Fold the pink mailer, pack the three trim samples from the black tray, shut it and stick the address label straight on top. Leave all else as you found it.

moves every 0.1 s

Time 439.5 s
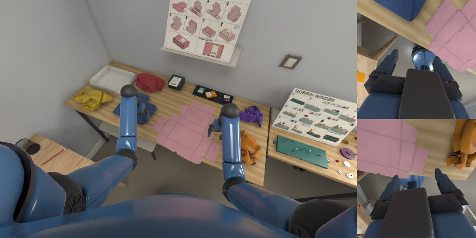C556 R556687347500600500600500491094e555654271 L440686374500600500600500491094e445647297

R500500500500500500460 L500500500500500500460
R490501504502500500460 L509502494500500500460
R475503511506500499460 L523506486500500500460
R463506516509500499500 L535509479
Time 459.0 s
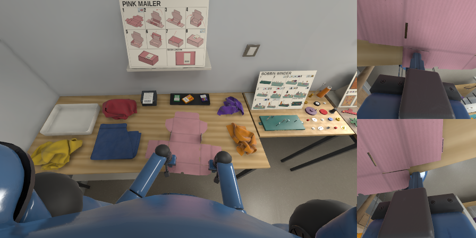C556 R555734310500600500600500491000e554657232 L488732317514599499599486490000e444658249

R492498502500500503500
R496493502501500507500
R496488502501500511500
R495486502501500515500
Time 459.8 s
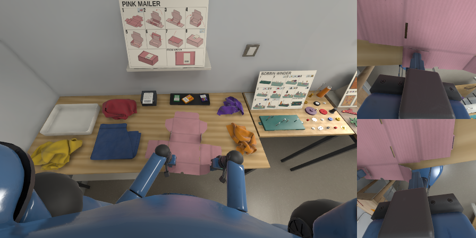C556 R549725310468595504594532491000e551657231 L487732317513599499599487490000e444658249

R483497503501500511500
R481500503500500506500
R480498503500500502500
R480495503500500497500
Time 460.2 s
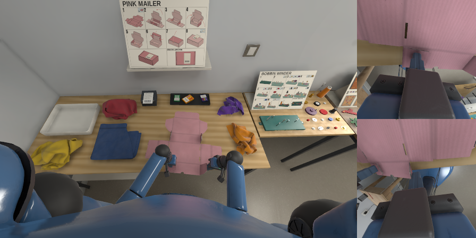C556 R542724311459591504591541491000e552657231 L488732317514599499599486490000e444658249

R478496503499500493500
R475500503499500491500
R475506504499500489500
R478511503499500489500
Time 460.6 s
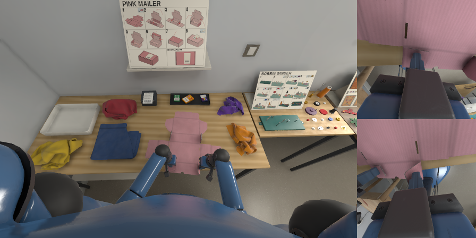C556 R531724312472596503596528491000e556657232 L488732317514599499599486490000e444658249

R483515503499500491500
R488516502499500492500
R492514502499500494500
R496512501499500497500
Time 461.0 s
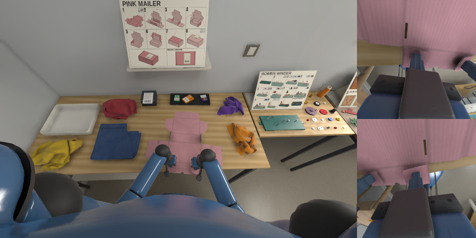C556 R526731312485599502598515490000e557657236 L488732317514599499599486490000e444658249

R498507501
hold
R500501501
hold
L500504502500500500540
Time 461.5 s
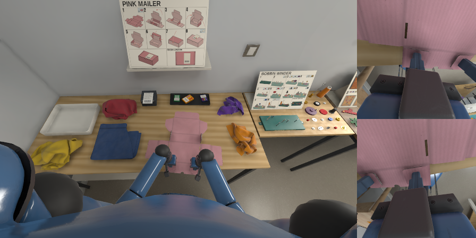C556 R525732313486599502598514490000e557658237 L488732317514599499599486490000e444658249

L501494509501500501540
L501484520503500503540
L501484536506499505540
L498493549507499506540
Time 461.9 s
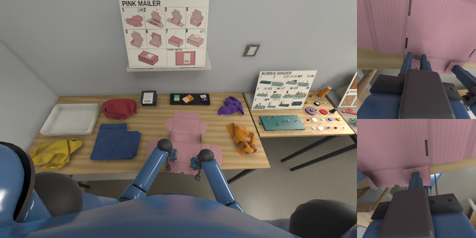C556 R525732312486599501598515490000e557658237 L488727328508600505599492490032e446658253

L491500554508500506540
L485505550507500506540
L486512535505500504533
R500499499500500499500 L491517519503500502500
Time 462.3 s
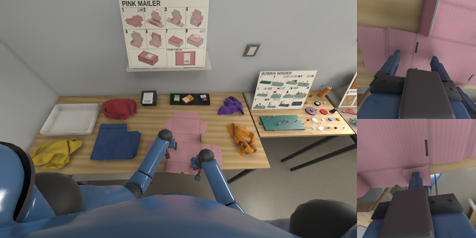C556 R525732312485599501598515490000e557658237 L483730346502599513599499490082e452657265

R502491492500500497500 L496515507
R503482481500500494500 L499509501
R504483469499500492500 L499508498
R506490463499500491500 L499510498
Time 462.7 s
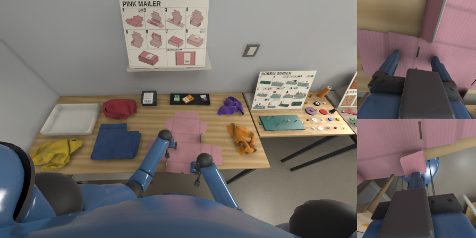C556 R527726303495600501599505490000e560657232 L482733349501599514599500490086e452657269

R512499475499500494500 L498512497
R517505491 L498513497
R513504504499500499500
R505499511
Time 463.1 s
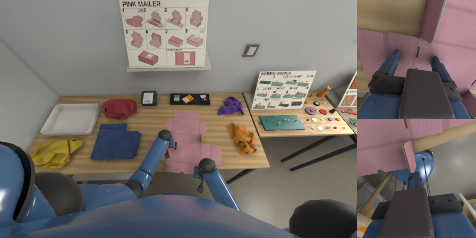C556 R532727299499600501600501490000e562655226 L482733349501599515599500490086e452657269

R501492513
R501487513
R501485516
R501486519
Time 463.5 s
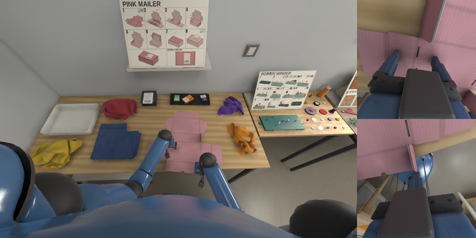C556 R533721304500600500600500490000e560656230 L482733349502599515600500491086e452657269

R501488522
R502491524
R502494525
R501497525
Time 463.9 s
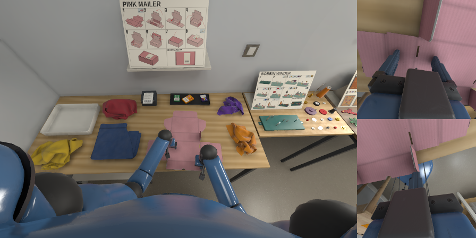C556 R533716312500600500600500490000e558657236 L482733350501599515600500491086e452657269

R502501526
R502504527
R502509524
R502513521 L498513496500501501500
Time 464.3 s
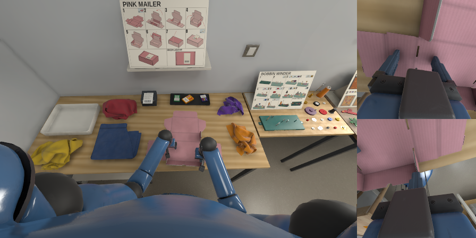C556 R534715322500600501600500490000e555658244 L482733349501599515600500491086e453657269

R502514516 L498513496505501500500
R502514511 L498513496511501499500
R502514505 L498513495514501499500
R501513502 L498513495515501499500
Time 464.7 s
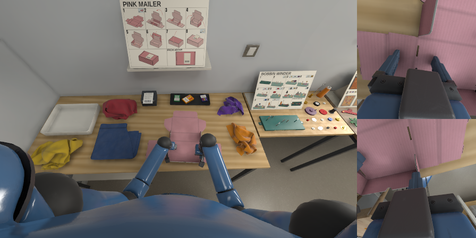C556 R535716327500600502600500490000e554658249 L483732349503594535600500491086e449658261

R501512502 L498513495514501499500
L497514495513501499500
R501511500 L497514494513501499500
R502509500 L497515493512501499500
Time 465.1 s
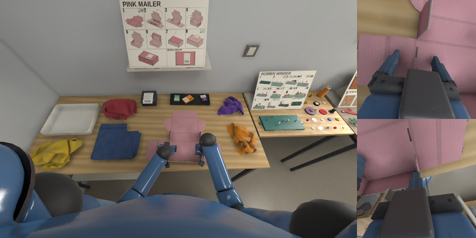C556 R534716327500600502600500490000e553658249 L483731349505584554600500491087e445658251

R502498500 L497515493509501500500
R503485501499500500500
R504478520503500500500
R506480540505500500500
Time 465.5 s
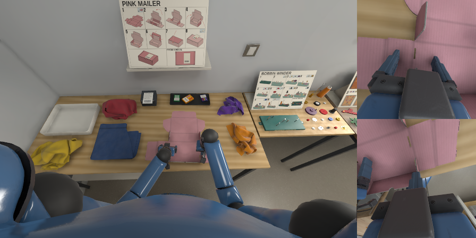C556 R536711329500600503600500490000e553658250 L483731348505582557600500490087e443658249

R506489552506500500500
R506497556507500499500
R506502556508500499500
R506503557509500499500
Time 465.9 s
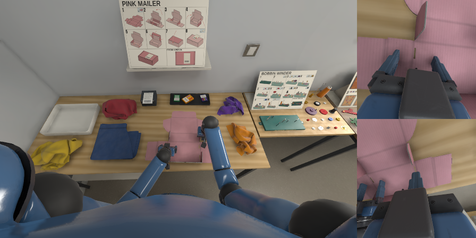C556 R539708355501599514600501490000e551655266 L483731348506582557600500490087e443658248

R503508556510500499500
R501512553510500499500
R500511538507500499500
R500507523505500499500
